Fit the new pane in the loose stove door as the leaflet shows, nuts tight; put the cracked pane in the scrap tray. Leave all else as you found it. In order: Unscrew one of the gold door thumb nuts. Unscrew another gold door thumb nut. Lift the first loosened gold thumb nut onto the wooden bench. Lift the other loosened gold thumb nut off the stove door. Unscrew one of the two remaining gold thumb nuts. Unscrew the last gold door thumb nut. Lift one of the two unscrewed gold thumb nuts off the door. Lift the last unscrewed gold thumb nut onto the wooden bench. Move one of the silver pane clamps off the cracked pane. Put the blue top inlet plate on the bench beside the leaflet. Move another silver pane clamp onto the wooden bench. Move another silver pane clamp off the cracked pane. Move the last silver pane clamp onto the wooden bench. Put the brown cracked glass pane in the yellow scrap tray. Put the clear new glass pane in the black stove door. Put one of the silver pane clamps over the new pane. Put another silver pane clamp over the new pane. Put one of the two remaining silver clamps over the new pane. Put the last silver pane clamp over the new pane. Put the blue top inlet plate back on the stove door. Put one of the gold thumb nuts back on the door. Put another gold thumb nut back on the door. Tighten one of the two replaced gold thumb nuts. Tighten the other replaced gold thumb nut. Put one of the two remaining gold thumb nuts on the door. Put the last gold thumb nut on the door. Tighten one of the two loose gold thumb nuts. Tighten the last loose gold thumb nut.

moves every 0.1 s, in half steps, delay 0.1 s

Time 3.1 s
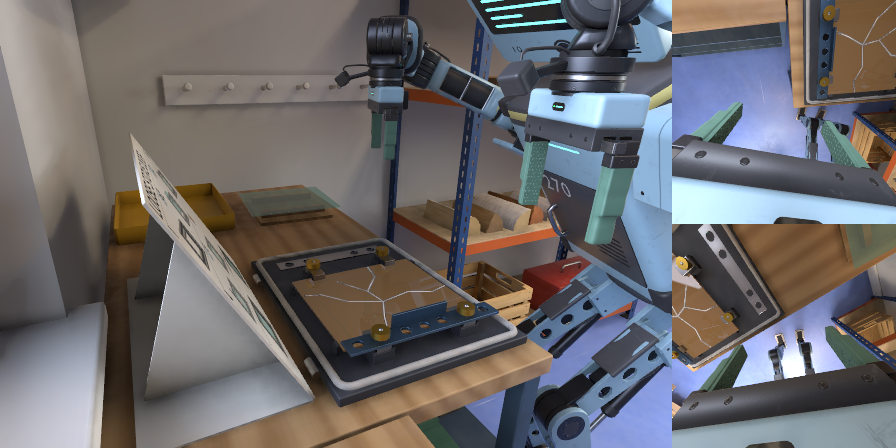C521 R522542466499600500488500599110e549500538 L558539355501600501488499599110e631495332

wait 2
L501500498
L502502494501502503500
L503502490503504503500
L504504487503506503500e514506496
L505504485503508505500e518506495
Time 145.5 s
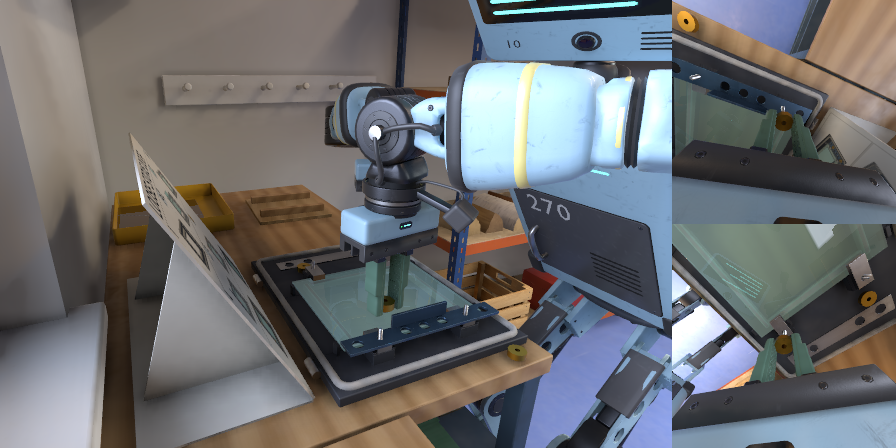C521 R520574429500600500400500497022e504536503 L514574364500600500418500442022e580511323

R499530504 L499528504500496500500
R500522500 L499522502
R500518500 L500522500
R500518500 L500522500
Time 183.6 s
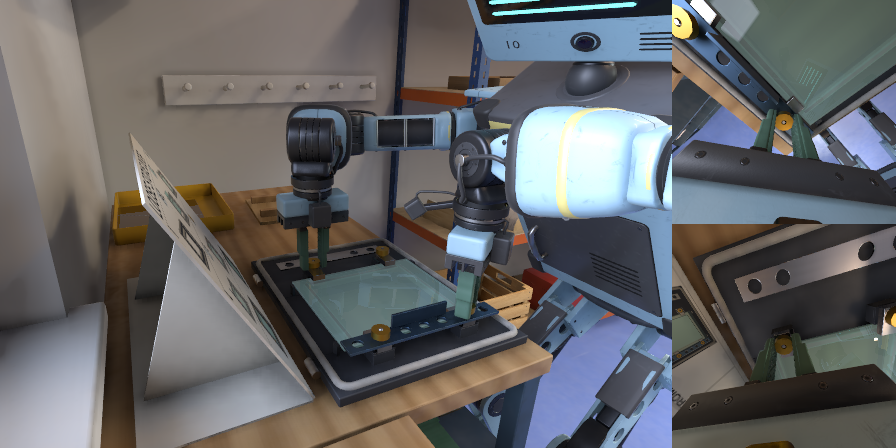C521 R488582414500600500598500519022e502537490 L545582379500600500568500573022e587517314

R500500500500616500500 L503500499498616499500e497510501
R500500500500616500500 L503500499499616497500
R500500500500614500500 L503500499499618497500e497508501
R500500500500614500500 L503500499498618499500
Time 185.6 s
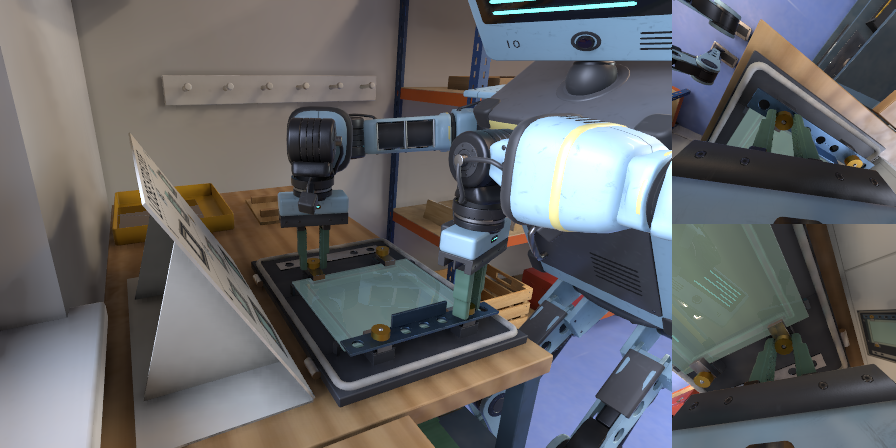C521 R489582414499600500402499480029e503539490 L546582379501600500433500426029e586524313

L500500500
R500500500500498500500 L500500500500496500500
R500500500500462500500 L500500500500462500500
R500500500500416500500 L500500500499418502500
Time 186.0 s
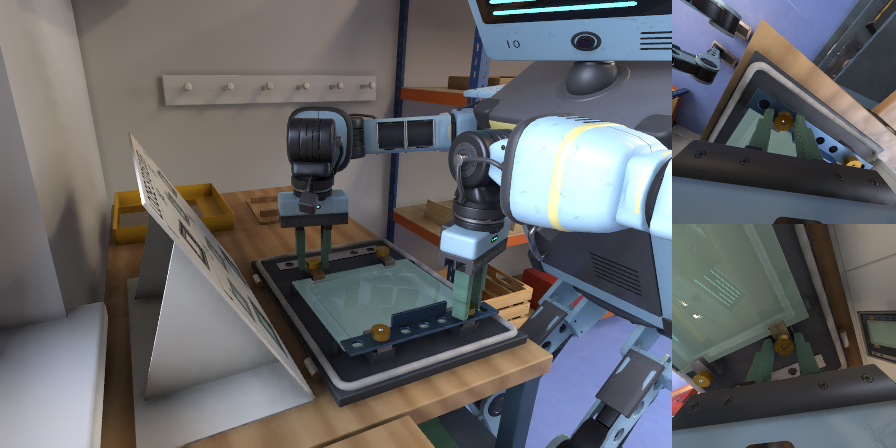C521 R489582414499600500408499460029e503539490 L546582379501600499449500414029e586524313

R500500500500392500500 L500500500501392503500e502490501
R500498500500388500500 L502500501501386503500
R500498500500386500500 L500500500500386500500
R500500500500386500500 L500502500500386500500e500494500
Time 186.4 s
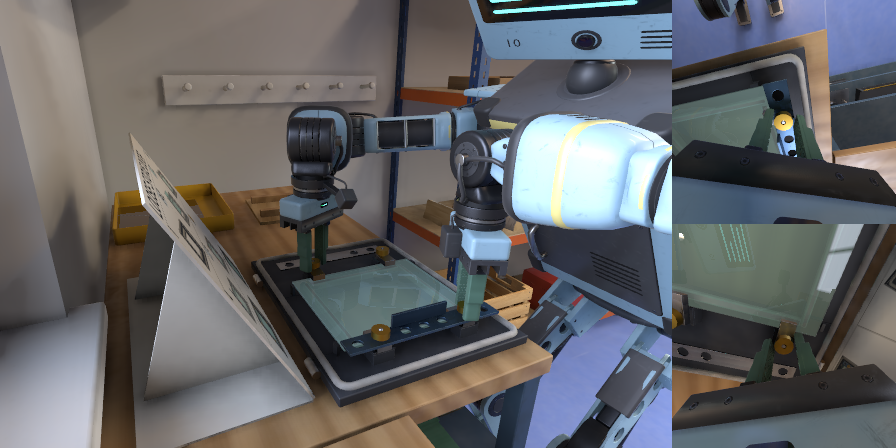C521 R489582414500600500469500405029e503538490 L546582379501600500530500405029e586523313

R498500499500386500500 L500500500499386502500
R500500500500386500500 L500498500501386503500e501486503
R501500498500386500500 L500500500502386501500
R500500500500386500500 L501500498500384500500
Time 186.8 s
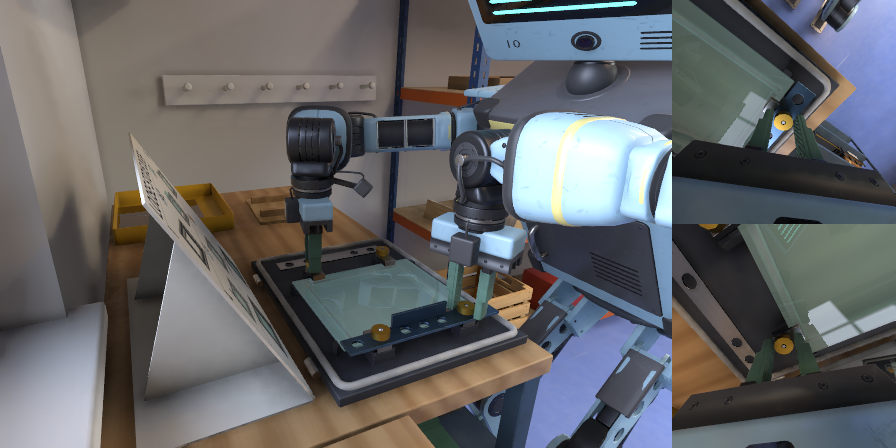C521 R488582414500600500541500409029e503538490 L546582379500600500587500451029e586521313

R500500500500386500500e499492502 L500500500500386500500e499490502
R500500500500386500500 L500500500499386502500
R500500500500384500500 L500500500499386502500e502486501
R500500500500384500500 L500500500502386501500
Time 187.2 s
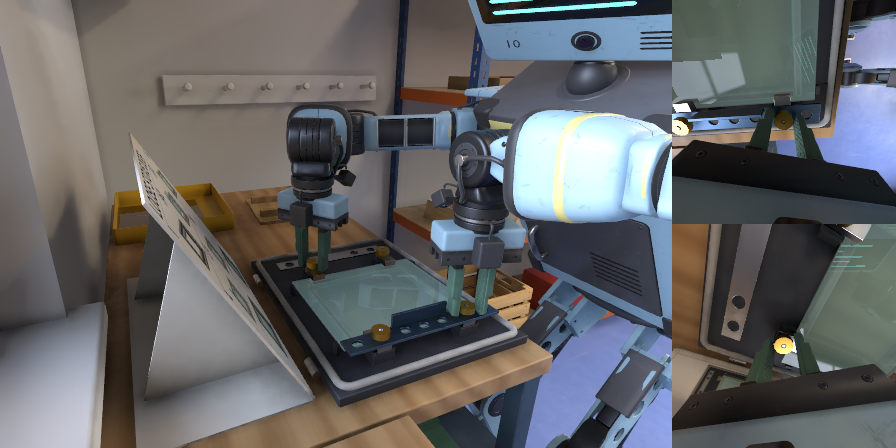C521 R488582414499600500596501472029e502537490 L546582379500600499594500533029e586519314

R500500500501386498500 L500500500502386501500
R500500500501386498500 L500500500500386500500e502486501
R500500500500386500500 L500500500499386502500
R500500500498386499500 L499500502499386502500
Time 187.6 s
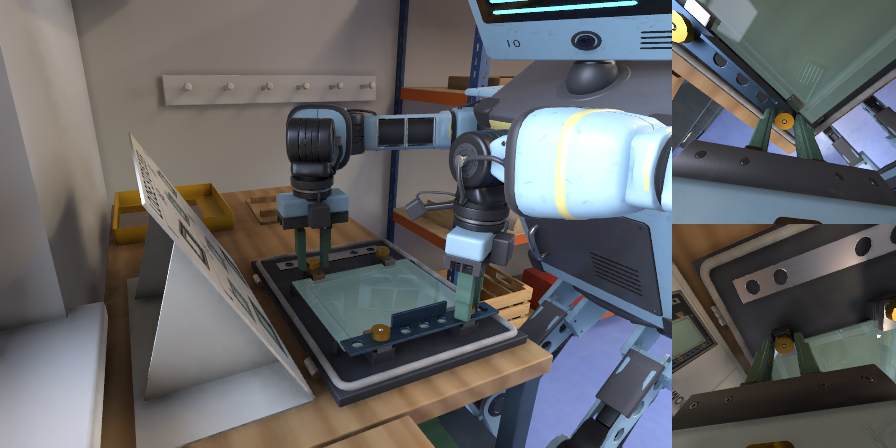C521 R488582414500600500584500554029e502536490 L546582379500600499537500593029e586516314

R500502500498386499500 L500500500502386501500e501486504
R500500500500386500500 L498500499502386501500
R500500500500386500500 L500500500499386502500
R500500500500386500500 L502498501499386502500
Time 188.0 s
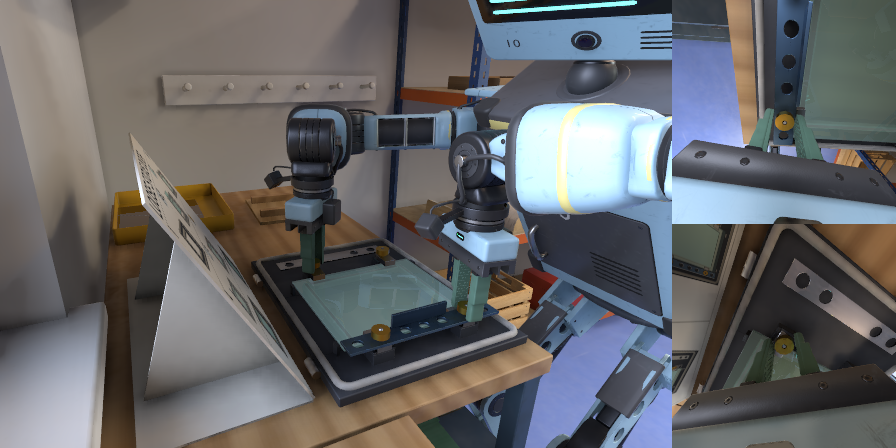C521 R489582414500600500514500599029e502536490 L546582379500600499454501589029e587514315

R500500500500388500471e499492502 L500498500502386501471e504482501
R500500500500420500500 L500500500502420501500
R500498500500466500500 L500500500500466500500
R500498500500492500500
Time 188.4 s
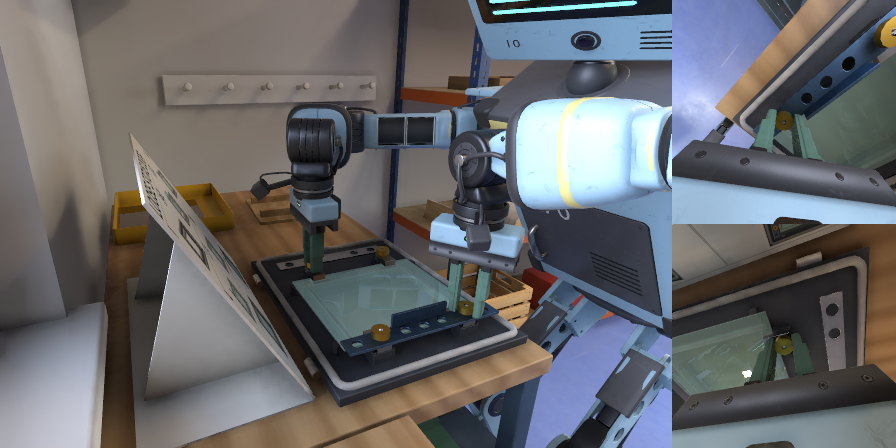C521 R488582414500600500459500591022e502535490 L545582379500600500413500549022e587511315

R500498500500500500500
R500498500500534500500 L502500501500534500500
R500498500500582500500 L503500499498580499500
R500498500500608500500 L503500499498608499500e499512497
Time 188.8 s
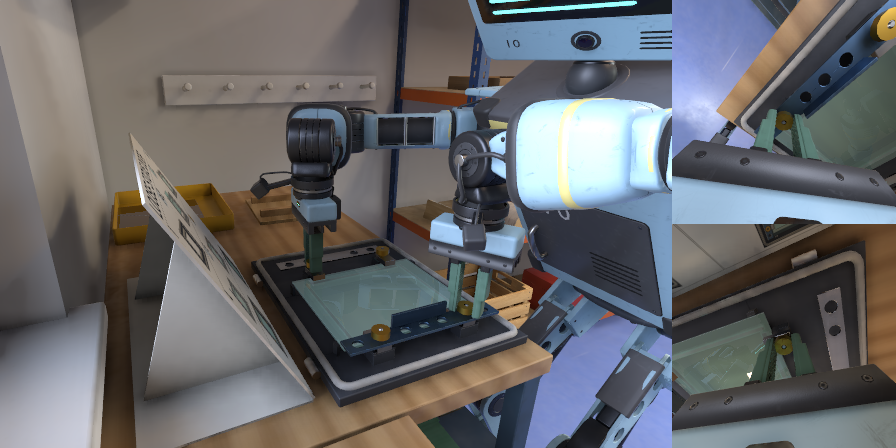C521 R488582414500600500496500600022e502536490 L545582379500600500437500577022e587513315

R500498500500612500500 L503500499499616497500
R500498500500614500500 L503500499499618497500
R500498500500614500500 L503500499499616497500e499512497
R500498500500614500500 L503500499499616497500
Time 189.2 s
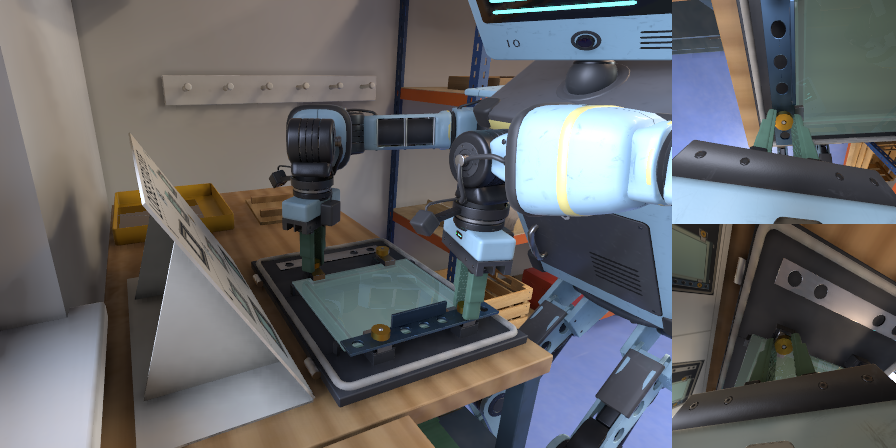C521 R488582414500600500565500576022e503536490 L545582379500600501507499600022e587516314

R500498500500614500500 L503502499497616497500e499508497
R500498500500614500500e500498500 L503502499496616499500
R500498500502616501500 L503502499498616499500
R500498500502616501500 L503502499498618499500
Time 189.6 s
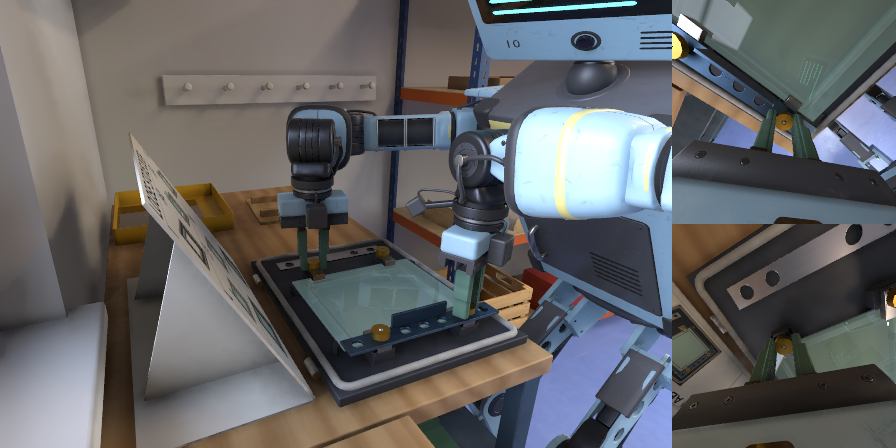C521 R488582414500600500600500490022e503537490 L545582379500600501586500552022e586518314

R500498500500614500500 L503502499498616499500e497510501
R500498500500614500500 L503502499498616499500
R500498500500614500500 L503502499496616499500
R500498500500614500500e499502502 L503502499496616499500e497506501
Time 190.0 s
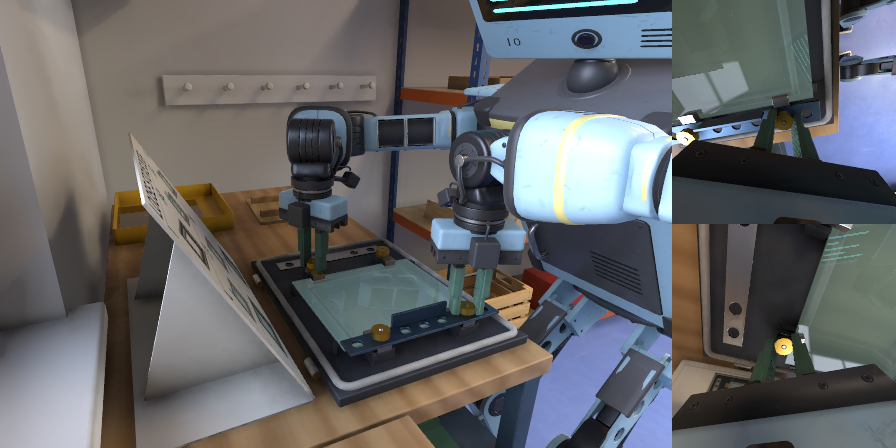C521 R488582414500600500566500425022e503538490 L545582379500600500598500479022e586521313

R500498500500614500500 L501502498498616499500
R500498500500614500500 L501502498499616497500
R500498500500614500500 L501502498499616497500e497506501
R500498500500614500500 L501502498499614497500
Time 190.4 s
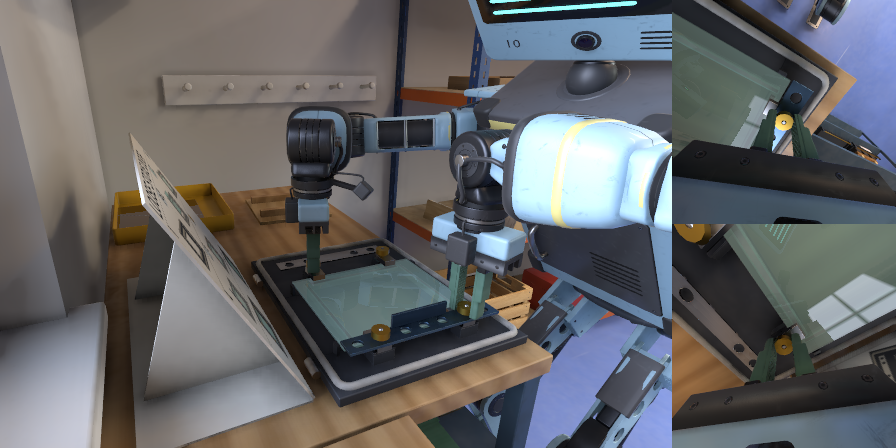C521 R489582414500600500487500401022e503538490 L546582379500600500548500412022e586522313

R500498500500614500500e499496496 L501502498498614499500
R500498500500614500500 L501502498498614499500
R500498500500614500500 L501502498498614499500e497504503
R500498500500614500500 L501502498498614499500
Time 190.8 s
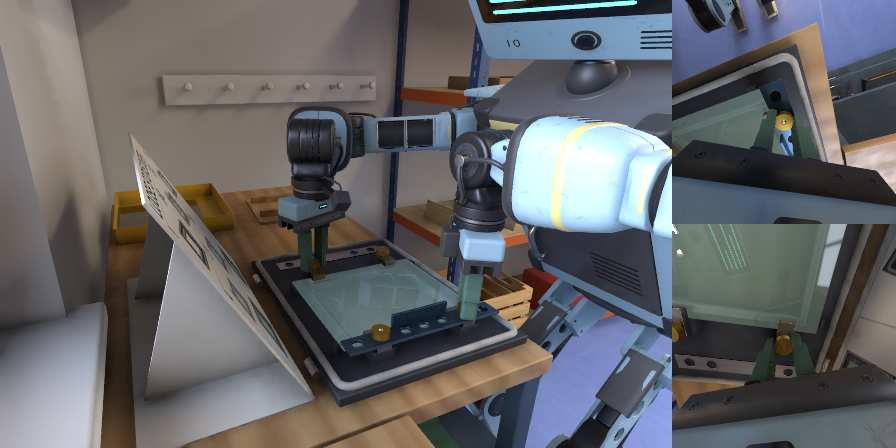C521 R489582414500600500417499444022e503539490 L546582379500600501465501406022e586524313

R500498500500586500500 L501502498498586499500
R500498500500540500500 L501502498498540499500
hold
hold
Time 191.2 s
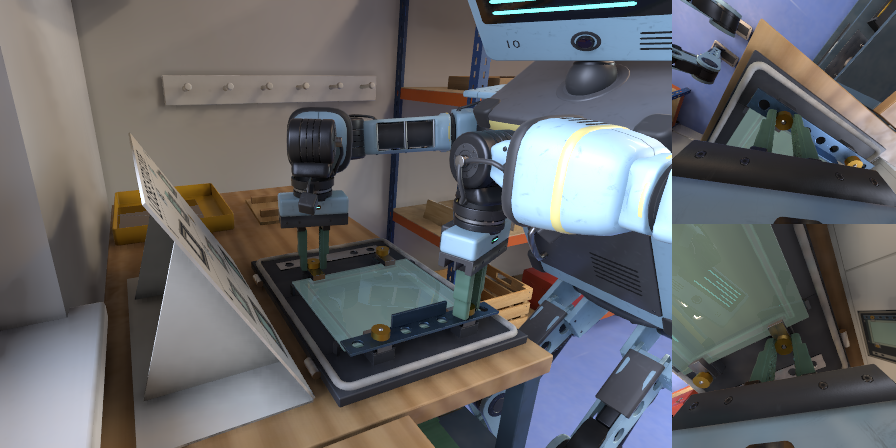C521 R489582414499600500402499480022e503539490 L546582379500600501432501427022e586525313

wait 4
R500496500500500500510 L500502500498498499510
R501496498500500500507 L500502500498498499507
hold
R500502500 L500500500
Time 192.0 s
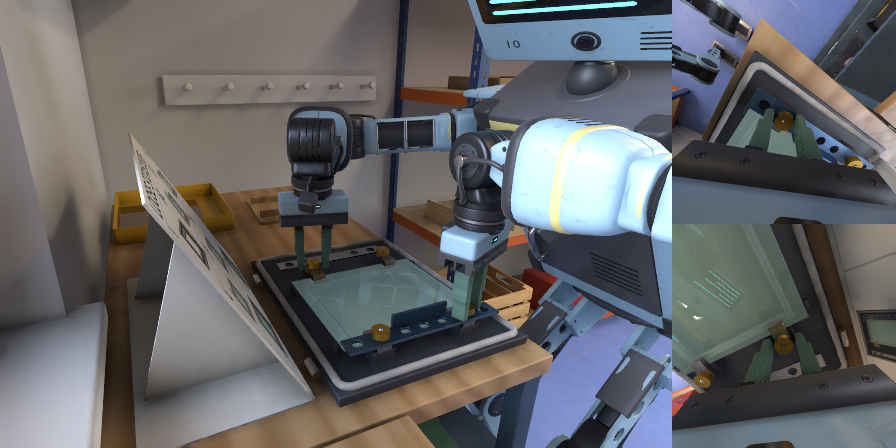C521 R489582414499600499402499480029e503539490 L546583379500600500433500426029e586525313

R499502502501488498500 L500498500500490500500
R500502500501446498500 L500498500500450500500e499494502
R500500500500406500500 L500500500499408502500
R500500500499388502500 L500500500499390502500e499486504
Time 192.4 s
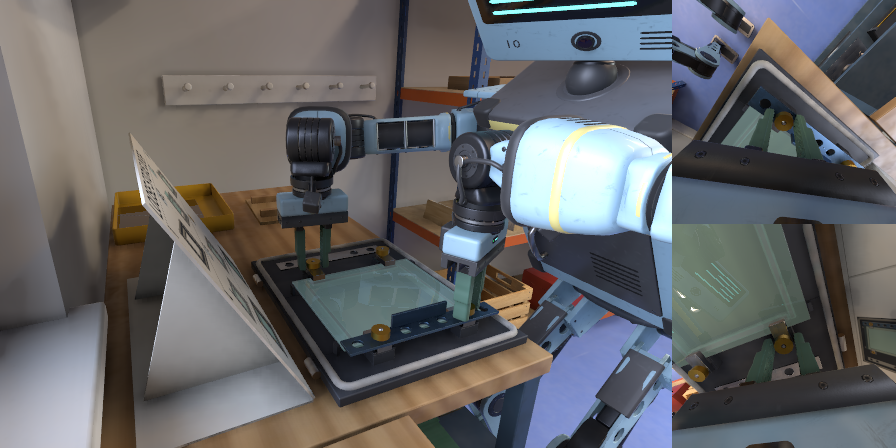C521 R488582414500600500411500454029e503539490 L546582379500600500453500411029e586524313

R500500500500384500500 L500500500500388500500
R500500500500382500500 L500498500500386500500
R500500500500382500500 L500500500501386503500e503494499
R500500500500384500500 L500500500501388503500
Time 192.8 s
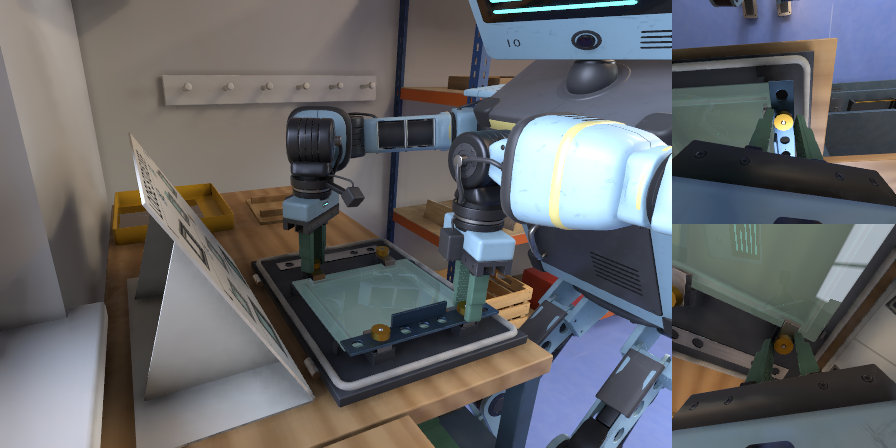C521 R489582414500600500477500403029e503538490 L546582379501600500535499406029e586522313

R500500500500384500500 L500500500500388500500e499490502
R500500500498382499500e499490504 L500500500500386500500
R500500500498382499500 L500500500499386502500
R500498500500384500500 L500500500499388502500e503488499
